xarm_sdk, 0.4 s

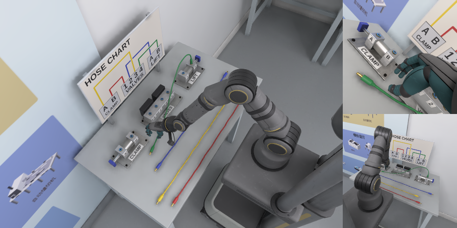R 529 165 72, 13 13 -98, 97 18 15, 26, tips 13 20 104, 20 59 105, 5 59 105. Base. Camera 110 510 1152, 33 -38 -86, -82 -56 -7
arm.set_servo_cartesian([529.4, 164.8, 72.5, 171.2, -6.2, 101.4])
arm.set_gripper_position(276)
arm.move_thumb(12.8, 19.8, 104.3)
arm.move_index(20.0, 58.5, 105.0)
arm.move_middle(5.1, 58.6, 104.9)
base.move(0.0, 0.0, 0.0)

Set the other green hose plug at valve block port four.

arm.set_servo_cartesian([530.0, 201.6, 62.2, 180.0, -6.0, 103.0])
arm.set_gripper_position(280)
arm.move_thumb(12.7, 19.9, 104.3)
arm.move_index(19.9, 58.7, 105.0)
arm.move_middle(5.2, 58.9, 104.9)
base.move(0.1, 0.0, 0.0)
